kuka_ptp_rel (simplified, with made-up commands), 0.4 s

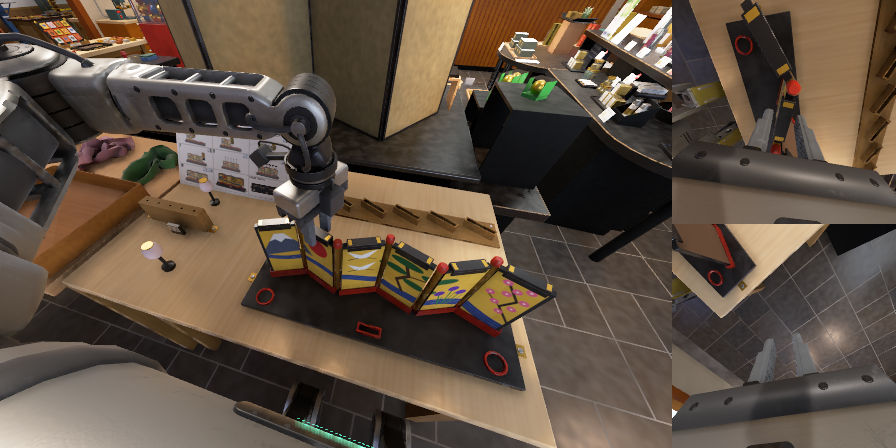R joints 132 78 -123 100 -81 97 -45, 390 -430 262, 0 0 -100, 91 -42 0, 24. L joints 97 41 -94 121 -86 88 148, 357 125 198, 1 0 -100, 93 -37 1, 31. Torso joints 396. Base. Head 16 48. Camera 116 22 507, 64 18 -74, 28 -96 0

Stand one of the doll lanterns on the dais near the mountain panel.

R: GRIP(24.9)
L: PTP_REL {A1 3.97, A2 4.99, A3 3.78, A4 1.30, A5 5.76, A6 4.55, A7 -5.25}
L: GRIP(38.0)
